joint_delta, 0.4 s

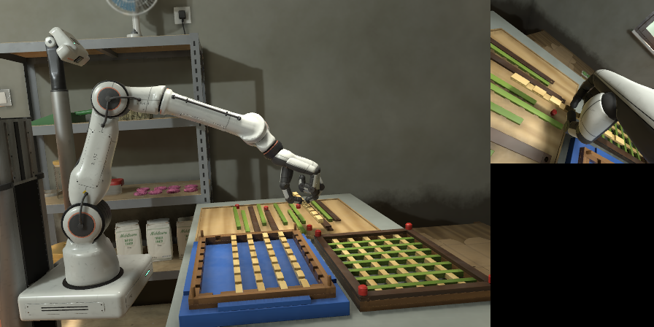R joints -11 11 100 -14 32 0, 705 132 860, 8 1 -100, 99 11 8, 0, tips 25 51 155, 26 80 157, 9 64 89, -15 61 80, -32 59 72. Torso joints 291. Base. Camera 593 -1077 1171, -6 99 -14, 100 5 -6

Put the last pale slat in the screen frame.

R587386637636472326500t501509496i501493496m500500500r500500500l501499500 B500500500
